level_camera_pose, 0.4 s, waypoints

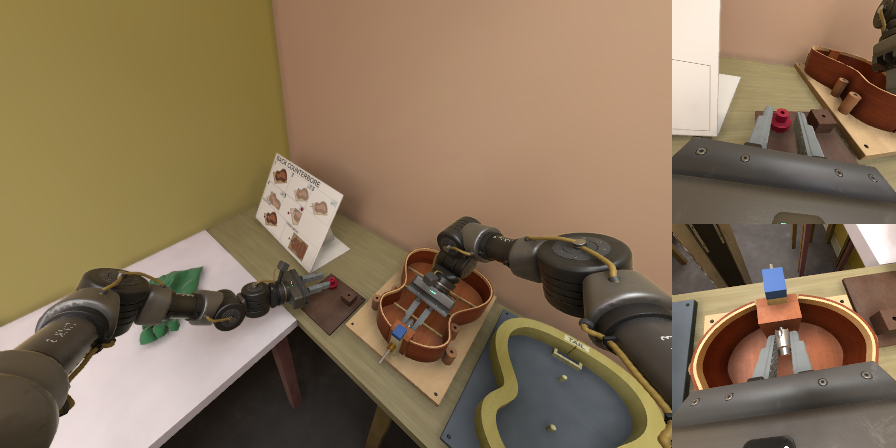R 192 622 355, -56 70 -45, -72 -14 68, 18. L -41 636 509, 84 24 49, 51 0 -86, 31. Base. Camera 1540, 0 63 78, 100 0 0
R548655339444570455428486568018 L490659377584524549551500414031 B500500500

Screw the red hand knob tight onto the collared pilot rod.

R548655339444570455428486568000 L496663381
